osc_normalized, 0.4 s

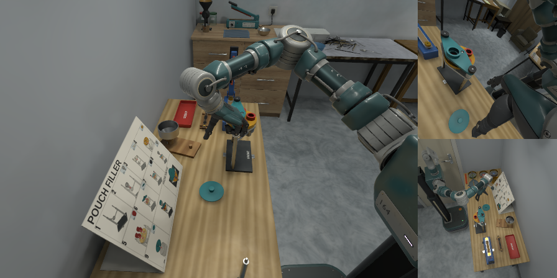R 448 -306 276, 9 -4 -99, -96 -26 -8, 96, tips 15 -12 123, 24 106 124, 6 107 125, -10 40 66, -22 39 59. Base. Camera 516 251 734, -3 -76 -65, -100 3 0

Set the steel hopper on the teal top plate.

[0.307, -0.368, -0.166, -0.065, 0.055, 0.656, -1.00, 0.000, 0.000, 0.000, 0.000, 0.000, 0.000, 0.000, 0.000, 0.000, 0.000, 0.000, 0.000, 0.000, 0.000, 0.000, 0.000, 0.000, 0.000]
